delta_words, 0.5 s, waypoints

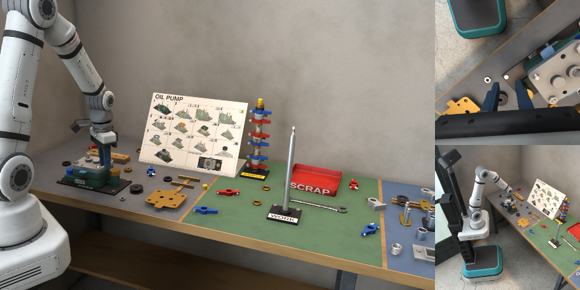R -363 541 1225, 0 100 0, -61 0 80, 28. Base. Camera 1459, 1 35 94, 100 -3 0

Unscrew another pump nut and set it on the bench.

R left 85 up 9 away 50 cw 60
